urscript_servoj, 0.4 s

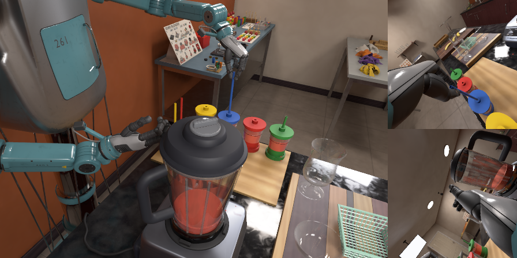R joints -15 13 -24 99 19 39 90, 382 -105 298, 46 73 51, 82 -57 8, 0, tips 65 95 80, 23 80 105, 5 84 111. L joints 64 49 -66 87 68 -52 15, 565 244 281, 2 -10 -99, -92 38 -6, 0, tips 15 -38 124, 16 -55 125, 6 -44 63. Torso joints 569. Base. Camera 562 -671 651, -12 82 -56, 98 17 5
servoj([-0.2597, 0.2198, -0.4179, 1.7198, 0.3355, 0.6821, 1.5678]) # right
rq_move(255) # right
set_thumb([0.065, 0.095, 0.080]) # right
set_index([0.023, 0.080, 0.105]) # right
set_middle([0.005, 0.084, 0.111]) # right
servoj([1.1175, 0.8536, -1.1489, 1.5159, 1.1907, -0.9065, 0.2559]) # left
rq_move(255) # left
set_thumb([0.015, -0.038, 0.124]) # left
set_index([0.016, -0.055, 0.125]) # left
set_middle([0.006, -0.044, 0.063]) # left
set_torso([0.569])
set_base([0.000, 0.000, 0.0000])

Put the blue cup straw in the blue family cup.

set_thumb([0.064, 0.096, 0.080]) # right
set_middle([0.005, 0.085, 0.111]) # right
servoj([1.1365, 0.7797, -1.1936, 1.4950, 1.0763, -0.9647, 0.3172]) # left
set_thumb([0.016, -0.052, 0.120]) # left
set_index([0.018, -0.041, 0.120]) # left
set_base([0.000, 0.000, -0.0001])
